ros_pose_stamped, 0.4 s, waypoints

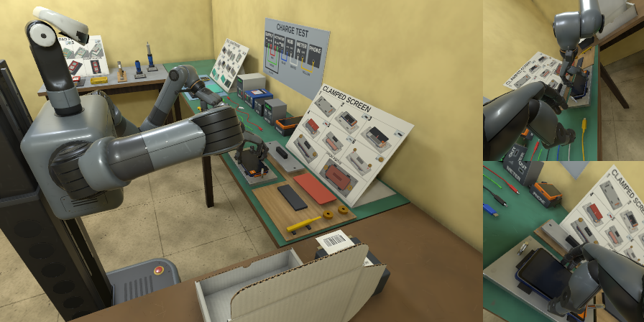R 577 40 836, 0 -8 -100, 100 0 0, 71, tips 17 2 123, 27 90 124, 6 90 124, -13 41 57. L 502 251 920, 18 -13 -97, -57 80 -21, 40, tips 17 -18 123, 26 -75 125, 6 -75 124, -13 -41 67. Base. Camera 228 -766 1398, 30 78 -55, 93 -36 0
right_pose: {position: {x: 0.5771, y: 0.0396, z: 0.8364}, orientation: {x: 0.706, y: 0.707, z: -0.031, w: 0.029}}
right_gripper: {position: 0.0711}
right_thumb: {thumb_x: 0.0167, thumb_y: 0.0024, thumb_z: 0.1231}
right_index: {index_x: 0.0275, index_y: 0.0898, index_z: 0.1245}
right_middle: {middle_x: 0.0056, middle_y: 0.0903, middle_z: 0.1245}
right_ring: {ring_x: -0.0134, ring_y: 0.0415, ring_z: 0.0567}
left_pose: {position: {x: 0.5022, y: 0.2507, z: 0.9197}, orientation: {x: -0.306, y: 0.945, z: -0.091, w: 0.066}}
left_gripper: {position: 0.0404}
left_thumb: {thumb_x: 0.0171, thumb_y: -0.0183, thumb_z: 0.1233}
left_index: {index_x: 0.0261, index_y: -0.0751, index_z: 0.1246}
left_middle: {middle_x: 0.0056, middle_y: -0.0752, middle_z: 0.1244}
left_ring: {ring_x: -0.0131, ring_y: -0.0405, ring_z: 0.0666}
base: {forward: 0.0000, left: 0.0000, turn_left: 0.000}

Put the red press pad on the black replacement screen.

right_pose: {position: {x: 0.5763, y: 0.0390, z: 0.8580}, orientation: {x: 0.706, y: 0.707, z: -0.031, w: 0.029}}
right_gripper: {position: 0.0799}
right_thumb: {thumb_x: 0.0167, thumb_y: -0.0013, thumb_z: 0.1232}
right_index: {index_x: 0.0275, index_y: 0.0948, index_z: 0.1245}
right_middle: {middle_x: 0.0056, middle_y: 0.0943, middle_z: 0.1246}
right_ring: {ring_x: -0.0134, ring_y: 0.0405, ring_z: 0.0617}
left_gripper: {position: 0.0403}
left_thumb: {thumb_x: 0.0172, thumb_y: -0.0182, thumb_z: 0.1233}
left_index: {index_x: 0.0260, index_y: -0.0753, index_z: 0.1243}
left_middle: {middle_x: 0.0056, middle_y: -0.0751, middle_z: 0.1244}
left_ring: {ring_x: -0.0131, ring_y: -0.0406, ring_z: 0.0667}
